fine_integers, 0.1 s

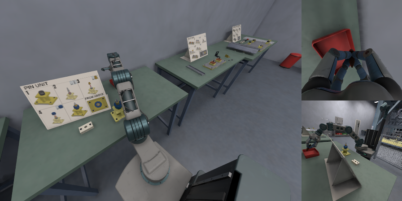R 820 -300 105, 53 -21 -82, 28 -87 40, 9, tips 0 -14 156, 14 0 157, 0 14 157, -14 0 157. Base. Camera -5 104 627, 47 -51 -72, -74 -68 0
82007,-30042,10543,26636,5481,7111,858,0,-1370,15598,1362,0,15703,0,1389,15736,-1396,0,15685,0,0,0

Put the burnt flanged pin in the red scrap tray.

82079,-30045,9139,26631,5475,7121,0,0,1172,13914,-2638,100,12402,0,-2734,12285,2603,100,12387,-11,0,2
